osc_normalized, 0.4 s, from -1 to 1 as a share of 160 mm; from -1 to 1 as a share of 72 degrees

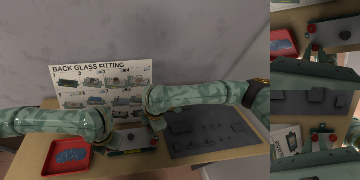R 354 -101 63, -1 0 -100, -97 -26 1, 22. L 293 75 65, -1 0 -100, -37 -93 0, 22. Base. Head -7 49. Camera 153 -9 547, 66 -8 -75, -12 -99 0

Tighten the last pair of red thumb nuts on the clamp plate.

[-0.001, -0.001, -0.002, -0.008, -0.002, -0.716, 0.99, 0.001, -0.001, -0.001, -0.008, -0.003, -0.713, 0.99, 0.000, 0.000, 0.000, 0.000, 0.000]
